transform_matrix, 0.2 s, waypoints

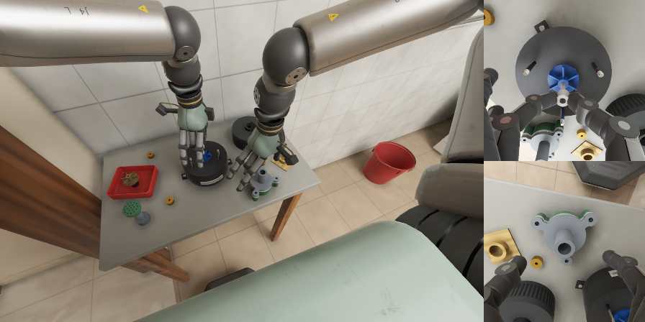R 404 -191 120, 0 -1 -100, -31 95 -1, 85, tips 0 -52 145, 23 103 129, 0 50 146, -23 102 129. L 533 -40 136, -1 0 -100, 86 -50 -1, 8, tips 0 12 144, 23 -77 145, 0 -14 146, -23 -78 145. Base. Camera 125 -26 557, 57 -20 -79, -33 -94 0
right matrix: -0.952 -0.307 0.002 0.404 -0.307 0.952 -0.008 -0.191 0.000 -0.009 -1.000 0.120; gripper: 0.085; thumb: 0.000 -0.052 0.145; index: 0.023 0.103 0.129; middle: 0.000 0.050 0.146; ring: -0.023 0.102 0.129
left matrix: 0.504 0.864 -0.007 0.533 0.864 -0.504 0.001 -0.040 -0.003 -0.006 -1.000 0.136; gripper: 0.008; thumb: 0.000 0.012 0.144; index: 0.023 -0.077 0.145; middle: 0.000 -0.014 0.146; ring: -0.023 -0.078 0.145
base: 0.000 0.000 0.000

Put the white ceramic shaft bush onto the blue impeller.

right matrix: -0.952 -0.306 0.002 0.404 -0.306 0.952 -0.011 -0.191 0.001 -0.011 -1.000 0.120
left matrix: 0.504 0.863 -0.006 0.534 0.863 -0.504 0.001 -0.041 -0.002 -0.005 -1.000 0.128; gripper: 0.000; thumb: 0.000 -0.004 0.137; middle: 0.000 0.011 0.133
base: 0.000 0.000 0.001
